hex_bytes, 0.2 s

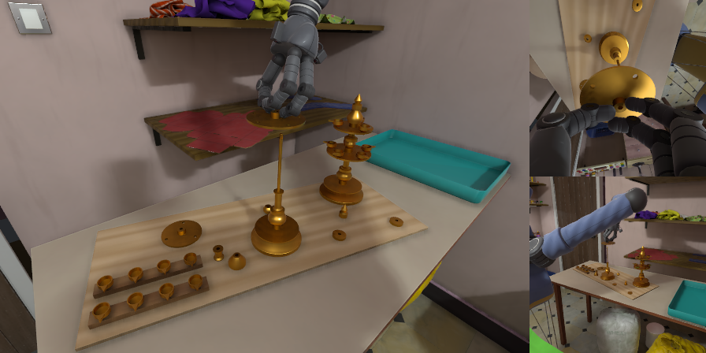R 18 145 524, -29 90 -32, 50 -14 -86, 1, tips 0 -15 160, 15 20 163, -15 -4 156. Camera 478, 1 49 87, 100 -2 0

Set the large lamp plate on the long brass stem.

86588187F800800801FFF800800800800800800800800800
